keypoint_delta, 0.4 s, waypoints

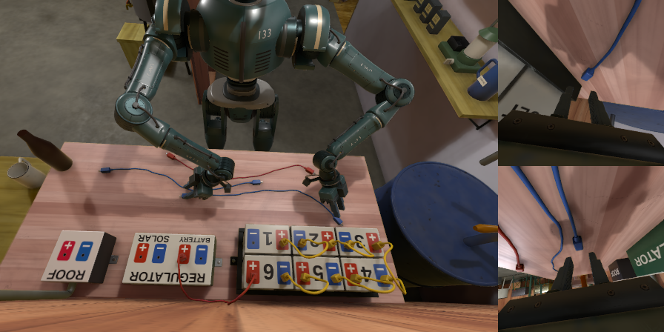R -184 784 329, -69 72 -9, 12 0 -99, 31. L 371 765 261, 42 72 -55, 64 19 74, 31. Base. Camera 836, 5 87 49, 100 -6 0

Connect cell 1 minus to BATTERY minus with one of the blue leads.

L507521498516474480502491492
